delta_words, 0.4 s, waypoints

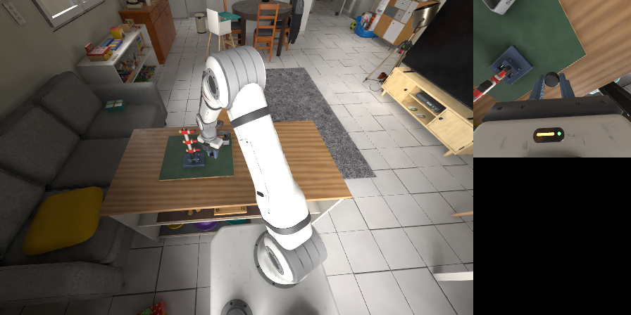R -122 675 532, 0 100 0, 89 0 -46, 28. Base. Camera 1580, 0 80 60, 100 0 0

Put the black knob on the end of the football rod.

R left 35 up 133 away 16 ccw 8 close 9 B500500500
